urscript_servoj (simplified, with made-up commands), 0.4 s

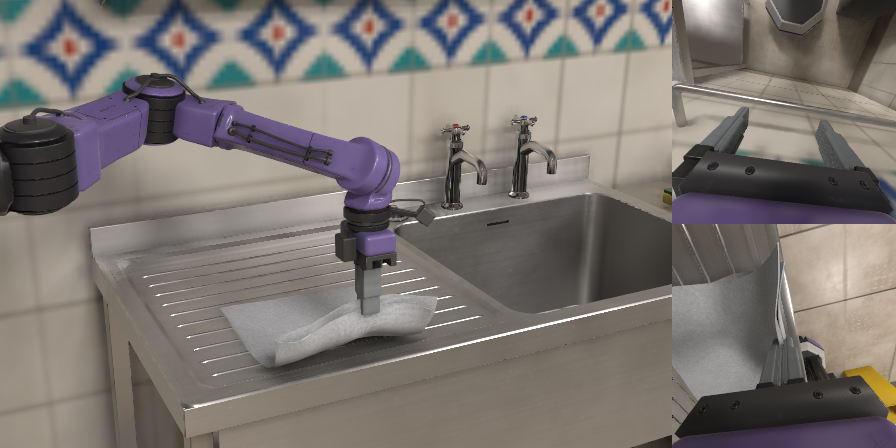R joints 93 38 -81 98 -120 92 -70, 57 -698 91, -5 0 -100, -100 4 5, 3. L joints 137 -7 41 56 11 -104 70, 553 -6 351, 0 0 -100, 0 100 0, 94. Torso joints 839. Camera -1068 -110 683, 85 -40 -34, -43 -90 0
right: servoj([1.6179, 0.6623, -1.4062, 1.7092, -2.0910, 1.5998, -1.2219])
right: rq_move(247)
left: servoj([2.3961, -0.1262, 0.7153, 0.9747, 0.1858, -1.8206, 1.2279])
left: rq_move(0)
set_torso([0.839])

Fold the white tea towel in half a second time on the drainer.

right: servoj([1.4628, 0.4446, -1.4842, 1.6441, -2.3014, 1.6305, -0.9265])
right: rq_move(255)
left: servoj([2.3950, -0.1260, 0.7153, 0.9737, 0.1862, -1.8210, 1.2276])
